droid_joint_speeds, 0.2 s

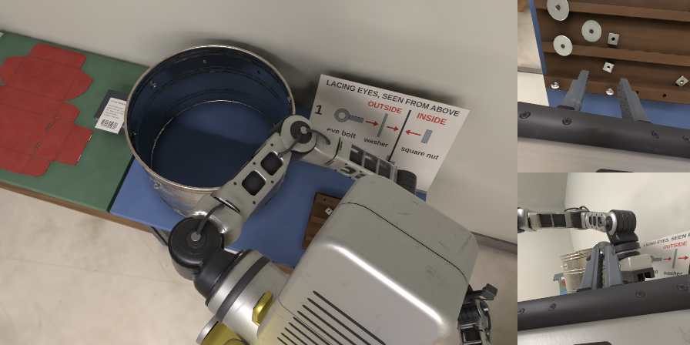R joints 22 41 -50 77 -1 76 -128, 409 -124 216, 11 86 50, 99 -12 0, 6. L joints 82 7 -111 73 -87 61 -100, 461 -17 81, -2 -11 -99, -25 96 -10, 43. Torso joints 477. Base. Camera -7 46 1117, 32 25 -91, 64 -77 1

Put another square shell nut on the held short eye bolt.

[0.00, 0.00, 0.00, 0.00, 0.00, 0.00, 0.00, 1.00, -0.04, -0.25, -0.15, -0.22, -0.13, 0.16, -0.38, 0.61, 0.000, 0.000, 0.000, 0.00]
